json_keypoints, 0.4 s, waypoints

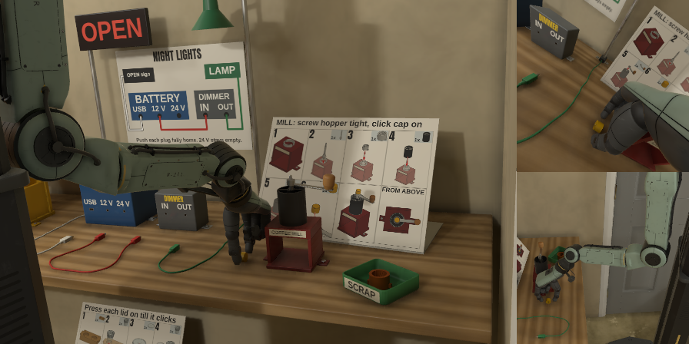R 459 32 25, -3 8 -100, 97 25 -1, 22, tips 19 27 149, 20 85 150, 8 52 90, -13 48 80. Camera -367 -731 494, 74 63 -25, 63 -77 -8
{"arm": {"points": [462.7, 22.1, 144.7, 438.9, 26.3, 25.2, 479.8, 37.0, 24.9], "thumb": [19.5, 27.4, 148.6], "index": [20.0, 85.4, 150.2], "middle": [7.7, 52.2, 89.7], "ring": [-13.3, 48.4, 79.8]}}

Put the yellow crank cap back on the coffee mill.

{"arm": {"points": [461.7, 21.9, 140.2, 439.6, 26.5, 20.7, 477.6, 36.3, 20.5], "thumb": [19.4, 30.4, 148.6], "index": [20.0, 81.4, 150.3], "middle": [7.6, 52.2, 89.9], "ring": [-13.3, 48.6, 80.4]}}
